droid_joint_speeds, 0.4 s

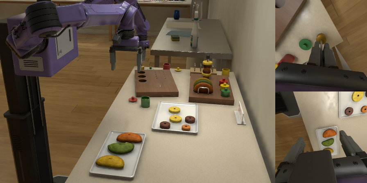R joints 127 45 66 112 -34 -101 2, 445 -154 263, 0 0 -100, 100 0 0, 94. L joints 125 21 -46 89 53 -53 -15, 387 606 75, 0 0 -100, -71 71 0, 12. Torso joints 811. Base. Camera 692 -1301 649, -16 91 -39, 98 17 1

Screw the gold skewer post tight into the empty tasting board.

[0.00, 0.00, 0.00, 0.00, 0.00, 0.00, 0.00, 0.00, 0.05, -0.03, -0.03, 0.03, -0.01, -0.04, 0.03, 1.00, 0.000, 0.000, 0.000, 0.000]
